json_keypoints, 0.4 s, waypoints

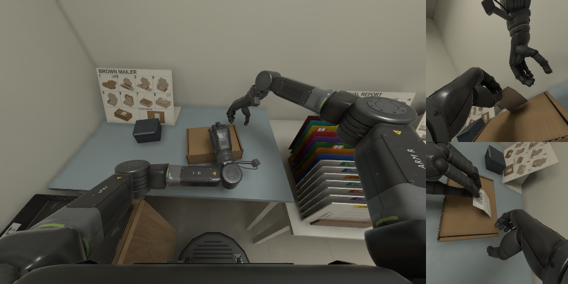R 591 -123 135, -5 -12 -99, 41 90 -13, 52, tips 15 13 124, 21 80 125, 4 80 125, -12 81 122, -27 83 109. L 515 -31 153, 87 17 -47, -46 -9 -88, 0, tips 15 -43 124, 21 -54 125, 4 -54 125, -12 -48 120, -27 -52 109. Base. Head 0 49. Camera 73 -2 586, 66 0 -76, 0 -100 0
{"right": {"points": [597.8, -108.5, 254.2, 576.5, -155.6, 140.1, 606.2, -90.8, 130.5], "thumb": [15.3, 13.3, 124.1], "index": [20.6, 80.2, 125.3], "middle": [4.2, 80.4, 125.2], "ring": [-12.5, 81.5, 121.9], "little": [-27.2, 82.6, 109.1]}, "left": {"points": [411.1, -51.4, 209.5, 510.3, -31.9, 144.2, 519.6, -30.1, 161.9], "thumb": [15.2, -42.9, 123.6], "index": [20.8, -53.7, 124.7], "middle": [3.6, -54.0, 124.8], "ring": [-11.8, -48.4, 120.4], "little": [-27.3, -51.7, 109.1]}, "base": [0.0, 0.0, 0.000], "head": [0.001, 0.851]}

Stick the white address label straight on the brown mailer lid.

{"right": {"points": [597.8, -104.3, 254.2, 576.4, -151.7, 140.2, 606.2, -86.7, 130.4], "thumb": [15.4, 13.2, 124.1], "index": [20.6, 80.4, 125.3], "middle": [4.1, 80.3, 125.1], "ring": [-12.5, 81.3, 121.9], "little": [-27.2, 82.5, 109.1]}, "left": {"points": [401.1, -51.2, 189.7, 500.3, -31.9, 124.2, 509.6, -30.1, 141.8], "thumb": [15.2, -52.9, 119.6], "index": [20.4, -46.7, 122.0], "middle": [4.2, -51.2, 123.3], "ring": [-11.8, -48.9, 120.4], "little": [-27.4, -52.5, 109.1]}}
